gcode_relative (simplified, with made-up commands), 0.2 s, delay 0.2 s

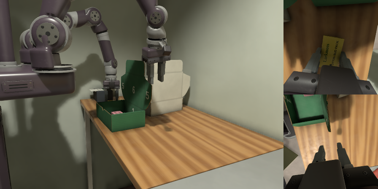R 402 -278 228, 17 21 -96, 98 -13 14, 35. L 444 181 42, -7 -16 -98, -92 38 0, 51. Base. Camera -81 -868 323, 57 80 -20, 82 -58 1

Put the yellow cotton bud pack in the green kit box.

T2 G91 G1 X-28.2 Y-32.4 Z21.4 A-0.4 B-0.7 C2.0 S48.8
